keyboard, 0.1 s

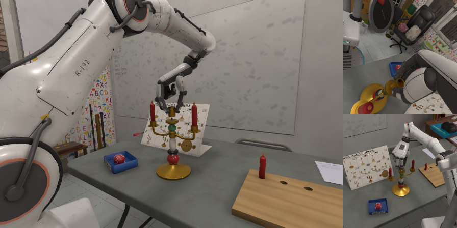R -1 97 720, 0 100 -1, -100 0 4, 20, tips 22 44 177, 34 85 178, 9 86 178, -14 61 80, -31 60 72. Base. Camera 378, 0 16 99, 100 3 0

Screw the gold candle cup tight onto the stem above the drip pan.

> f2 x15
